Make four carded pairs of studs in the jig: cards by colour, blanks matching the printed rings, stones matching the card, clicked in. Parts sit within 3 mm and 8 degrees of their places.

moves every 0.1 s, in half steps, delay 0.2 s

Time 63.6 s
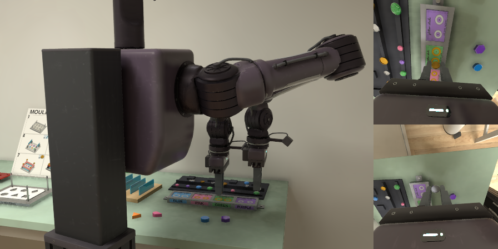C510 R553605534500600500472500404022e588505476 L526617556500600500472500404022e460518574

hold
hold
L496500498
L496502498
L496506500
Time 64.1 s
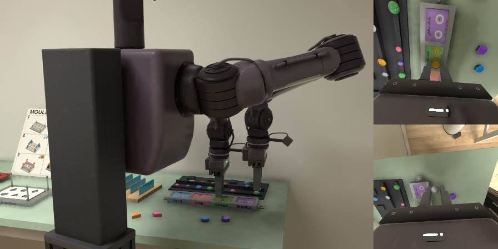C510 R553605534500600500472500404022e588505476 L526618556501600500472500404022e460518574

L497506501
hold
hold
hold
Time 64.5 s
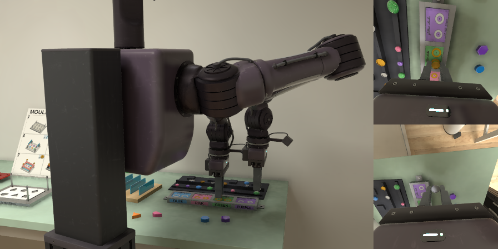C510 R553604533500600500472500404022e588505476 L526619556501600500472500404022e460519574

L496500498
L496496498
L498496499
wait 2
L498500499
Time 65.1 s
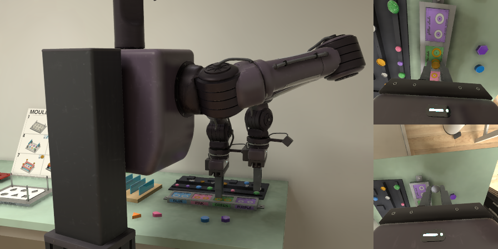C510 R553605534500600500472500404022e588505476 L526618556500600500472500404022e460518574

L498504499
L496506498
L496506498
hold
